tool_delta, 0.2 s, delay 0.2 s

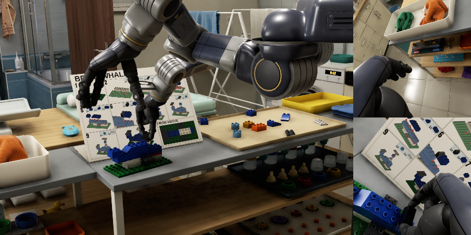R -103 389 1321, 0 100 0, -60 0 80, 16, tips 15 25 124, 15 66 126, 7 45 62, -10 42 56, -22 41 51. L -130 195 890, 0 100 0, 92 0 -39, 96, tips 15 12 123, 21 -106 124, 4 -106 125, -13 -107 122, -28 -104 102. Base. Camera 487, -1 25 97, 100 3 0

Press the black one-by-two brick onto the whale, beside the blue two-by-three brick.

R497498514500499498485t501513497i502487497m500500500r500500500l500500500 L500500500 B500500500
